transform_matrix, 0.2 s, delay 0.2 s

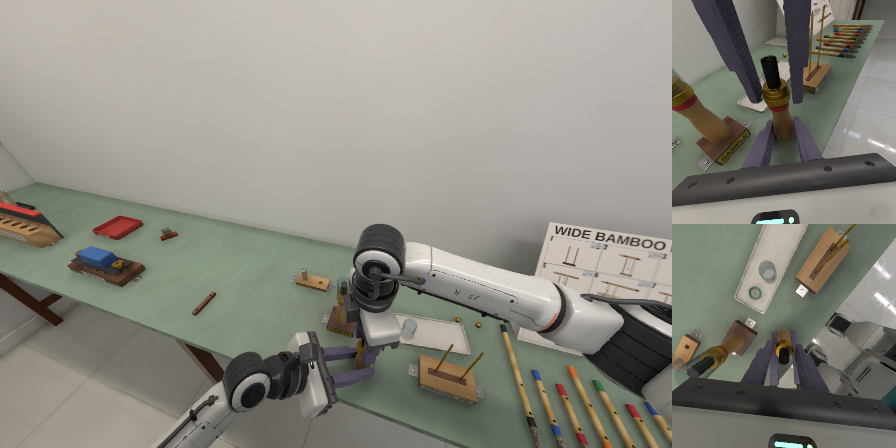R 379 10 106, 0 0 -100, -92 -39 0, 41. L 379 9 24, 48 -68 -55, -82 -57 0, 34. Base. Camera 155 19 574, 78 18 -60, 22 -97 0
right matrix: 0.389 -0.921 -0.001 0.379 -0.921 -0.389 -0.003 0.010 0.003 0.002 -1.000 0.106; gripper: 0.041
left matrix: 0.314 -0.820 0.479 0.379 -0.455 -0.573 -0.682 0.009 0.833 -0.004 -0.553 0.024; gripper: 0.034
base: 0.000 0.000 0.000

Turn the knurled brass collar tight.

right matrix: 0.953 -0.304 0.002 0.379 -0.304 -0.953 -0.003 0.011 0.003 0.002 -1.000 0.106
left matrix: 0.318 -0.820 0.476 0.379 -0.461 -0.572 -0.678 0.010 0.829 -0.004 -0.560 0.021; gripper: 0.024
